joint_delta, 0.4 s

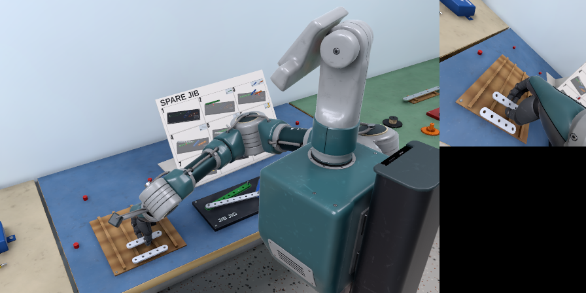R joints 76 -1 -96 99 40 -98 107, 460 175 842, 1 0 -100, 99 -14 1, 14, tips 15 32 124, 24 61 125, 7 61 125, -10 41 59, -21 41 54. Torso joints 645. Base. Camera -286 535 1615, 65 -54 -53, -65 -76 -2

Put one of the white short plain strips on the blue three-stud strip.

R543569534593557432547486t501506498i500496499m500497499r500500500l500500500 B500500500
